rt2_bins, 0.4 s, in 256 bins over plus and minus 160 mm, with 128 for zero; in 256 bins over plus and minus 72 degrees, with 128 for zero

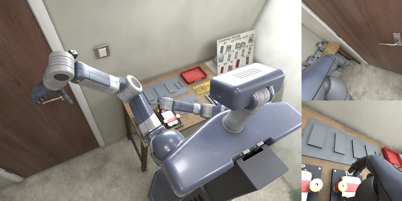R 458 12 949, 0 0 -100, 91 -42 0, 55, tips 15 12 125, 24 82 126, 6 82 125, -10 40 66, -22 39 60. L 423 529 1367, 0 0 -100, -59 -80 0, 96, tips 15 12 123, 21 -106 124, 4 -106 125, -13 -107 122, -28 -104 102. Base. Camera -95 392 1919, 53 -29 -80, -44 -90 4

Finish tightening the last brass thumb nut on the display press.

0 123 125 160 129 128 156 96 128 128 128 128 128 128 128 128 128 128 128 128 128 128 128 128 128 128 128 128 128 0 128 128 128 128 128 128 128 128 128 128 128 128 128 128 128 128 128 128
